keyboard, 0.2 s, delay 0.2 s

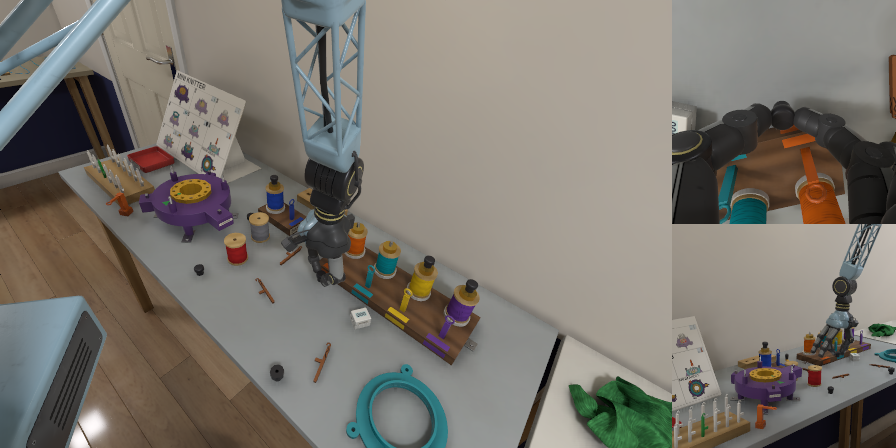R 9 574 529, -4 100 6, -53 -7 84, 17, tips 0 -23 175, 30 104 172, 0 18 177, -30 104 172. Base. Camera 645, 5 63 78, 100 -8 0

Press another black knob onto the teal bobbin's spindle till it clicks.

> d39 r30 w14 e6 l1 x15
